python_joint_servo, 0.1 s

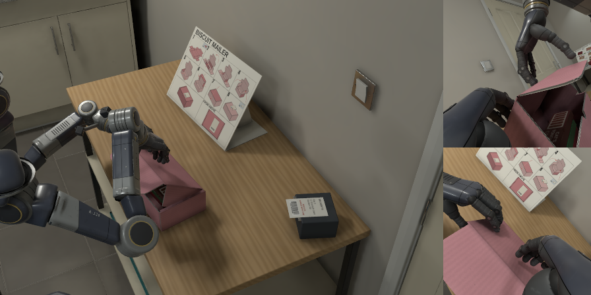R joints 23 65 -62 105 53 -98 41, 448 -26 1010, -19 1 -98, 90 41 -17, 84, tips 15 -3 124, 21 96 126, 4 97 125, -13 97 122, -28 95 107. L joints 28 7 -12 97 81 -75 -63, 478 99 942, 30 -67 -68, -50 50 -71, 56, tips 16 -14 124, 21 -87 125, 4 -83 125, -13 -79 121, -28 -80 109. Torso joints 586. Base. Camera 127 -1195 2092, 33 68 -65, 90 -44 0
right.servo_j([0.402, 1.126, -1.078, 1.834, 0.920, -1.719, 0.721])
right.gripper.move(0.084)
right.move_thumb(0.015, -0.003, 0.124)
right.move_index(0.021, 0.096, 0.126)
right.move_middle(0.004, 0.097, 0.125)
right.move_ring(-0.013, 0.097, 0.122)
right.move_little(-0.028, 0.095, 0.107)
left.servo_j([0.487, 0.131, -0.202, 1.695, 1.407, -1.317, -1.097])
left.gripper.move(0.056)
left.move_thumb(0.016, -0.014, 0.124)
left.move_index(0.021, -0.087, 0.125)
left.move_middle(0.004, -0.083, 0.125)
left.move_ring(-0.013, -0.079, 0.121)
left.move_little(-0.028, -0.080, 0.109)
torso.move(0.586)
base.move(0.000, 0.000, 0.000)

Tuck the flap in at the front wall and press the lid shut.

right.servo_j([0.368, 1.104, -1.105, 1.842, 0.858, -1.698, 0.778])
right.gripper.move(0.085)
right.move_index(0.021, 0.096, 0.125)
right.move_ring(-0.012, 0.097, 0.122)
right.move_little(-0.028, 0.098, 0.106)
left.servo_j([0.486, 0.130, -0.203, 1.688, 1.407, -1.314, -1.102])
left.gripper.move(0.059)
left.move_thumb(0.016, -0.010, 0.125)
left.move_index(0.021, -0.083, 0.125)
left.move_middle(0.004, -0.082, 0.125)
